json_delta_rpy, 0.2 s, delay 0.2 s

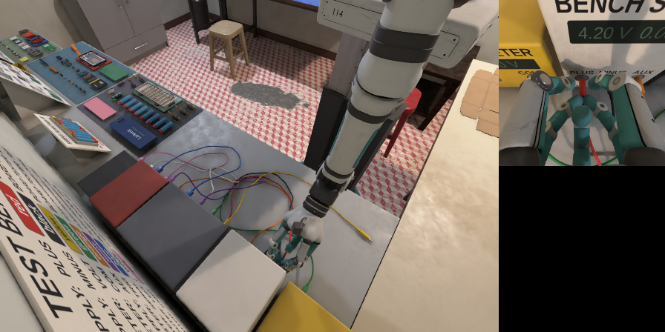R 577 181 51, 79 10 -61, -42 -64 -64, 24, tips 0 -29 147, 27 -9 146, 5 9 146, 12 -17 93, -7 0 145. Base. Camera 733 250 669, -40 -45 -80, -72 70 -3

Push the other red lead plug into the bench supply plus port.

{"arm": {"position": {"x": -0.7, "y": 0.0, "z": -0.1}, "grip": 0.13}}
